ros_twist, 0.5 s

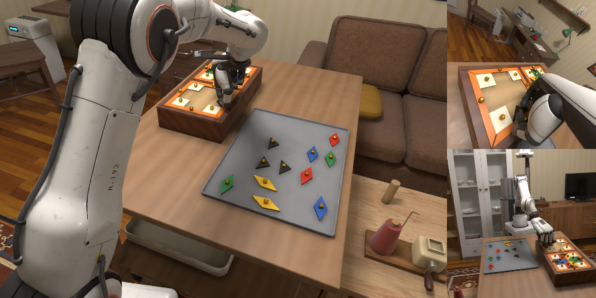R 754 -120 84, 0 0 -100, 94 34 0, 5, tips 25 47 155, 25 85 157, 9 62 105, -14 57 94, -30 56 84. Base. Camera -87 -218 578, 77 8 -63, 13 -99 3

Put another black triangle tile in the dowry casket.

twist: {linear: {x: -0.024, y: -0.044, z: 0.058}, angular: {x: 0.00, y: 0.00, z: -0.02}}
gripper: {position: 0.005}
thumb: {thumb_x: 0.000, thumb_y: 0.000, thumb_z: 0.000}
index: {index_x: 0.000, index_y: 0.000, index_z: 0.000}
middle: {middle_x: 0.000, middle_y: 0.000, middle_z: 0.000}
ring: {ring_x: 0.000, ring_y: 0.000, ring_z: 0.000}
little: {little_x: 0.000, little_y: 0.000, little_z: 0.000}
cmd_vel: {linear: {x: 0.000, y: 0.000}, angular: {z: 0.000}}
